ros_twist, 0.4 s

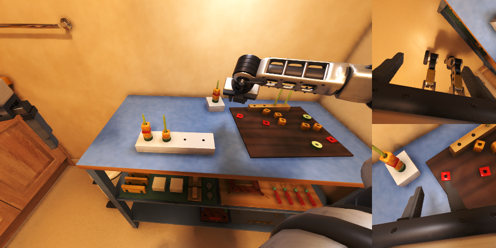R 483 -454 949, 42 -45 -79, -73 -68 0, 41. L 397 169 1054, 0 0 -100, 0 -100 0, 110. Camera 116 -38 1259, 68 -34 -65, -44 -90 0

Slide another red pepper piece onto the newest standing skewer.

right_twist: {linear: {x: 0.031, y: -0.137, z: -0.136}, angular: {x: -0.01, y: -0.01, z: -0.17}}
right_gripper: {position: 0.041}
left_twist: {linear: {x: 0.000, y: 0.000, z: 0.000}, angular: {x: 0.00, y: 0.00, z: 0.00}}
left_gripper: {position: 0.110}
